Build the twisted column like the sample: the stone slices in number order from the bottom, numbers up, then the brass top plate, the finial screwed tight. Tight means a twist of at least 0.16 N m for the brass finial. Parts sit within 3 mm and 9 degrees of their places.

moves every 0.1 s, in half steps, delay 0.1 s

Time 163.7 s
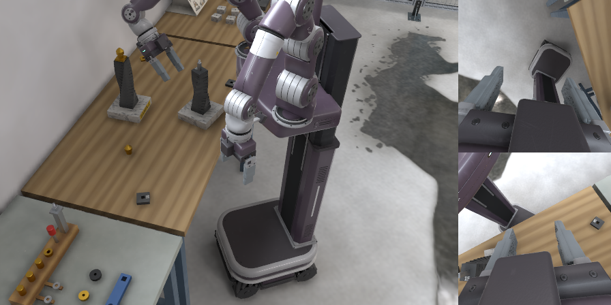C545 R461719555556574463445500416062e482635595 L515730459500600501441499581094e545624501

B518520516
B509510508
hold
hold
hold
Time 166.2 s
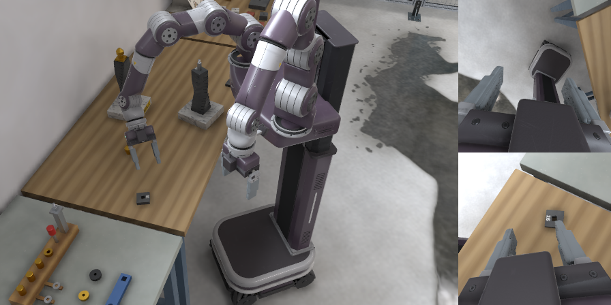C545 R439785511523574437406501467063e457682565 L516729452500600500438500579094e545624494

R479572454500534503500
R485554459500524503500
R491536470498514501500
R495520479498508501500
R497508492
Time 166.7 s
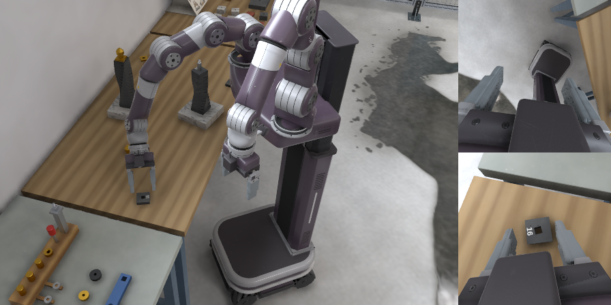C545 R435799501510574434401501485063e459696559 L516730451500600500438500579094e545624494

R500502500
hold
hold
R501516492500502500500
R502532482
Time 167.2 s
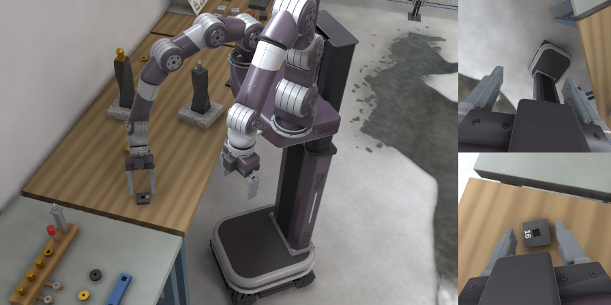C545 R435802499509574434401501486063e459698558 L516729452500600500438500579094e544624494

R502524486498502501500
R501508494
R501502502
hold
hold
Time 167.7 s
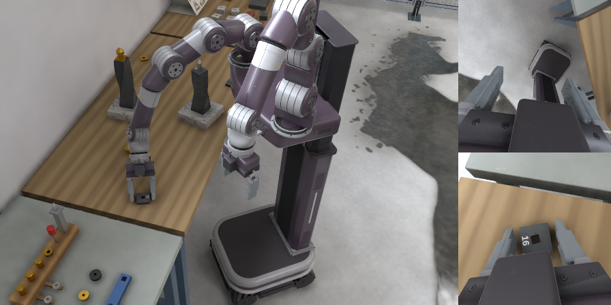C545 R435805497509574433401500487063e460702557 L516729452500600500438500579094e545624494

R501498502500500500473
hold
hold
hold
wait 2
R502476503
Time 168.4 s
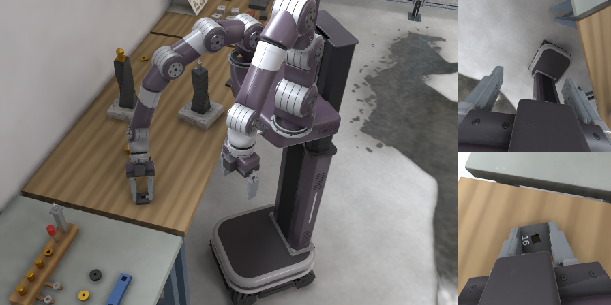C545 R435805497509574433401500487044e460702557 L516730452500600500438500579094e545624494

R503454510
R508436541501496502500
R517426574500492500500
R520426596500490497500
R524434608500490497500
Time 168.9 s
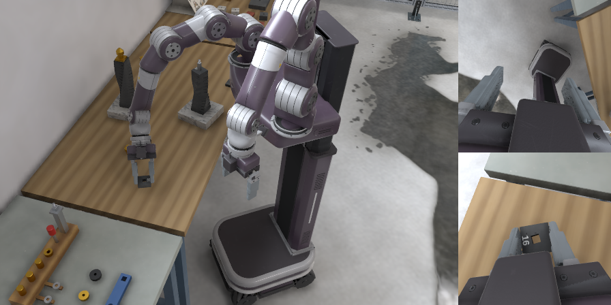C545 R438788511510574434401499484044e458683565 L516730451500600500438499579094e544624494

R525438610500488497500
R525440610502488499500
R525438610500490500500
R527438609
R530436607500498497500
